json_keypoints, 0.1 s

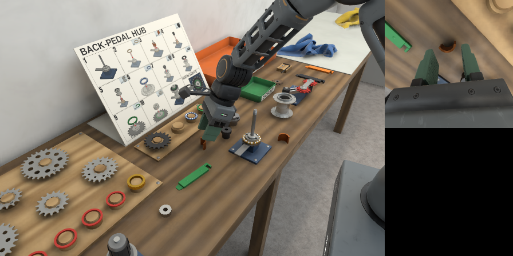R 527 -81 54, 27 23 -94, 63 -77 0, 40. Camera 256 519 548, 38 -71 -59, -89 -46 -2
{"arm": {"points": [494.6, -108.1, 166.7, 508.0, -57.8, 54.4, 546.1, -104.3, 54.3]}}

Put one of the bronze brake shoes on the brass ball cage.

{"arm": {"points": [492.0, -109.3, 157.3, 508.2, -58.5, 46.1, 545.2, -102.1, 46.3]}}
